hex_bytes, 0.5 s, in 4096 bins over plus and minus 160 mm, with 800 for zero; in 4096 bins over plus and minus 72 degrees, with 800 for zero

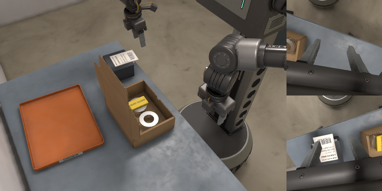R -29 754 968, 15 99 2, 44 -5 -90, 62. L 220 754 567, 8 99 13, 60 5 -79, 61. Base. Camera 1805, -1 76 65, 100 2 0

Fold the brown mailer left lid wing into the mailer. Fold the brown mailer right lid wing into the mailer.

3EB96F52386E78A3AC8A63C5638524788784C6D8AA800800800
